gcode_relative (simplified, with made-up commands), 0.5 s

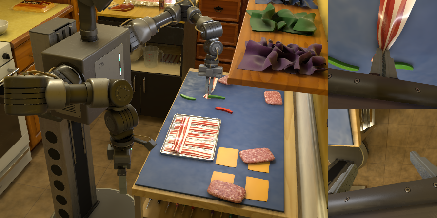R 399 -400 113, 0 0 -100, 42 -91 0, 110. L 422 399 24, 4 -25 -97, 99 14 1, 3. Base. Camera 872 -1229 916, -33 79 -51, 92 39 1

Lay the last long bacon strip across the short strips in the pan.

T2 G91 G1 X-0.4 Y3.2 Z66.5 A0.0 B0.0 C0.0 S4.9
